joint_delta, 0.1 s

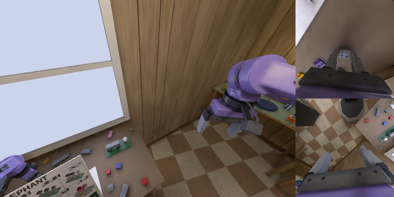R joints 152 54 61 118 -10 -118 96, 373 -201 489, 0 0 -100, 0 100 0, 94. L joints 117 109 32 71 -69 -67 -29, 225 708 30, 0 0 -100, 22 98 0, 43. Torso joints 825. Base. Camera 136 12 793, 78 10 -61, 13 -99 0

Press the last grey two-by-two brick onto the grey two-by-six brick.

L532486442480511530484500 B500500500
